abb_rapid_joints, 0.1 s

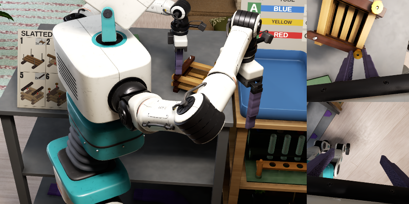R joints 1 119 34 117 -48 103 -139, 293 -328 1186, 0 0 -100, 0 -100 0, 128. L joints 80 54 -82 104 -95 91 26, 455 264 919, 0 0 -100, -41 -91 0, 23. Torso joints 381. Base. Camera -392 -1202 2033, 36 71 -60, 89 -45 0
T_ROB_R: MoveAbsJ [0.8,119.1,33.6,117.1,-47.6,102.6,-139.2], vmax, fine, tool0;
T_ROB_R: g_MoveTo 128.0;
T_ROB_L: MoveAbsJ [80.2,53.9,-82.5,104.0,-95.5,91.0,25.6], vmax, fine, tool0;
T_ROB_L: g_MoveTo 23.2;
Set_torso [381.1];
Set_base [0.0,0.0,0.0];

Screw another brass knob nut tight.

T_ROB_R: MoveAbsJ [0.9,119.3,33.7,116.8,-47.4,102.9,-139.3], vmax, fine, tool0;
T_ROB_L: MoveAbsJ [81.2,53.9,-83.4,104.1,-95.0,90.8,-1.8], vmax, fine, tool0;
T_ROB_L: g_MoveTo 0.2;
Set_torso [379.1];
Set_base [0.1,0.0,0.0];
